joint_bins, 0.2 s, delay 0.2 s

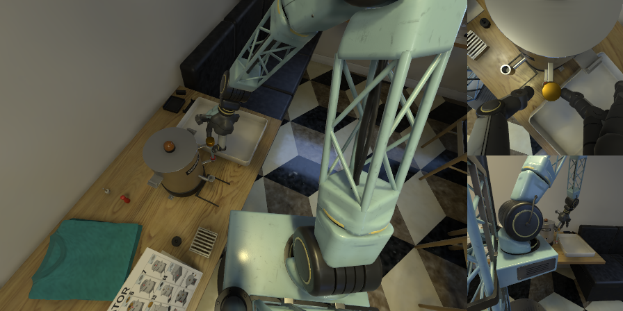R joints -9 26 23 126 22 28 -16, 472 334 230, -12 32 -94, 90 44 4, 49, tips 0 -34 176, 30 125 157, 0 39 179, -30 124 157. Torso joints 571. Base. Camera 8 209 926, 50 4 -86, 8 -100 0

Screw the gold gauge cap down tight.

122 133 125 118 124 131 134 66 128 128 128 128 128 128 128 127 128 128 128 128 128 128 128 128
